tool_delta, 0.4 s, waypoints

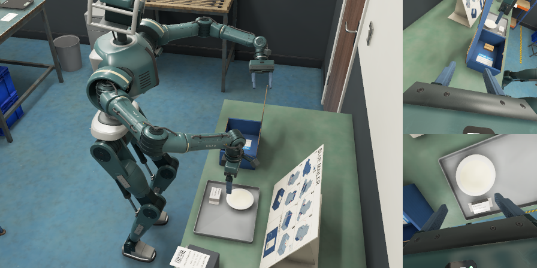R 114 1186 1126, -1 100 1, -28 1 -96, 109. L 274 1071 1608, 0 61 -79, -100 1 0, 64. Base. Camera 2080, 0 65 76, 100 1 0

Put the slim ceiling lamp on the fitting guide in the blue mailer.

R510524555500500501500 L500500500 B500500500
